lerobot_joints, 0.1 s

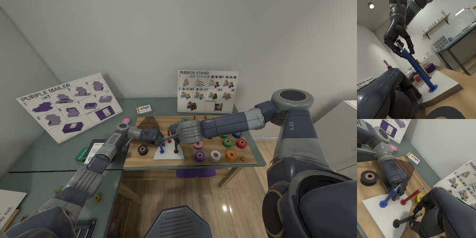R joints 31 89 -104 117 45 -71 84, 434 -48 136, 0 -1 -100, 97 22 0, 6, tips 14 33 124, 16 61 125, 6 45 62, -10 43 56, -22 42 51. L joints 19 46 -52 36 113 -91 -109, 486 25 27, -16 -63 -76, 20 73 -65, 0, tips 21 -44 80, 17 -51 125, 6 -44 75, -10 -40 66, -23 -38 59. Torso joints 583. Base. Camera 110 -12 644, 67 -10 -73, -15 -99 0
{"right_j1.pos": 30.8, "right_j2.pos": 88.8, "right_j3.pos": -103.6, "right_j4.pos": 116.6, "right_j5.pos": 45.0, "right_j6.pos": -71.5, "right_j7.pos": 83.6, "right_grip.pos": 6, "right_thumb_x.pos": 14.3, "right_thumb_y.pos": 32.7, "right_thumb_z.pos": 124.1, "right_index_x.pos": 15.6, "right_index_y.pos": 61.2, "right_index_z.pos": 125.1, "right_middle_x.pos": 6.5, "right_middle_y.pos": 45.2, "right_middle_z.pos": 62.3, "right_ring_x.pos": -10.0, "right_ring_y.pos": 43.3, "right_ring_z.pos": 55.9, "right_little_x.pos": -21.7, "right_little_y.pos": 41.6, "right_little_z.pos": 50.6, "left_j1.pos": 19.3, "left_j2.pos": 46.4, "left_j3.pos": -52.2, "left_j4.pos": 35.5, "left_j5.pos": 113.5, "left_j6.pos": -91.4, "left_j7.pos": -109.0, "left_grip.pos": 0, "left_thumb_x.pos": 21.3, "left_thumb_y.pos": -44.2, "left_thumb_z.pos": 80.1, "left_index_x.pos": 16.8, "left_index_y.pos": -50.7, "left_index_z.pos": 125.3, "left_middle_x.pos": 5.9, "left_middle_y.pos": -43.6, "left_middle_z.pos": 74.7, "left_ring_x.pos": -9.8, "left_ring_y.pos": -40.3, "left_ring_z.pos": 66.0, "left_little_x.pos": -22.7, "left_little_y.pos": -38.5, "left_little_z.pos": 59.4, "t1.pos": 582.6, "forward.pos": 0.0, "left.pos": 0.0, "turn_left.pos": 0.0}

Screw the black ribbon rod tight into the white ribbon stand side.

{"right_j1.pos": 38.7, "right_j2.pos": 93.1, "right_j3.pos": -105.5, "right_j4.pos": 114.8, "right_j5.pos": 55.9, "right_j6.pos": -49.4, "right_j7.pos": 54.5, "right_grip.pos": 6, "right_thumb_x.pos": 14.1, "right_thumb_y.pos": 32.3, "right_thumb_z.pos": 124.1, "right_index_x.pos": 15.2, "right_index_y.pos": 61.9, "right_index_z.pos": 125.1, "right_middle_x.pos": 6.5, "right_middle_y.pos": 45.2, "right_middle_z.pos": 64.3, "right_ring_x.pos": -10.0, "right_ring_y.pos": 42.3, "right_ring_z.pos": 56.9, "right_little_x.pos": -21.0, "right_little_y.pos": 40.8, "right_little_z.pos": 51.1, "left_j1.pos": 18.9, "left_j2.pos": 46.1, "left_j3.pos": -52.5, "left_j4.pos": 34.9, "left_j5.pos": 112.8, "left_j6.pos": -90.9, "left_j7.pos": -109.3, "left_grip.pos": 0, "left_thumb_x.pos": 21.0, "left_thumb_y.pos": -43.9, "left_thumb_z.pos": 79.8, "left_index_x.pos": 17.6, "left_index_y.pos": -46.3, "left_index_z.pos": 123.4, "left_middle_x.pos": 5.9, "left_middle_y.pos": -43.6, "left_middle_z.pos": 74.7, "left_ring_x.pos": -10.2, "left_ring_y.pos": -40.5, "left_ring_z.pos": 65.6, "left_little_x.pos": -22.7, "left_little_y.pos": -38.5, "left_little_z.pos": 59.3, "t1.pos": 578.9, "forward.pos": -0.1, "left.pos": -0.1, "turn_left.pos": 0.0}
